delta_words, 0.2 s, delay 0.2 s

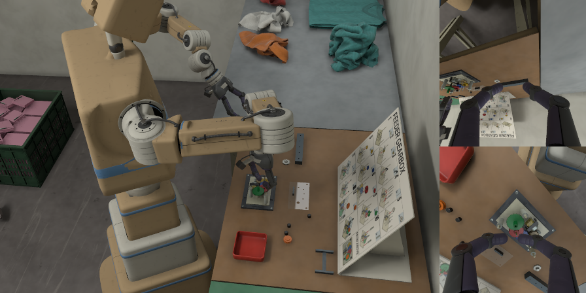R 57 1125 1087, 1 100 1, -53 0 85, 15, tips 0 -16 130, 0 16 131. L 12 1088 1396, 58 76 -28, 43 0 90, 35, tips 0 26 146, 0 -25 147. Base. Camera 1196, -4 66 75, 100 7 0

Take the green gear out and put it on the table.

R left 13 down 12 near 1 cw 6 tipleft 1t500500500i500500500 L right 1 close 1t500500500i500500500 B500500500
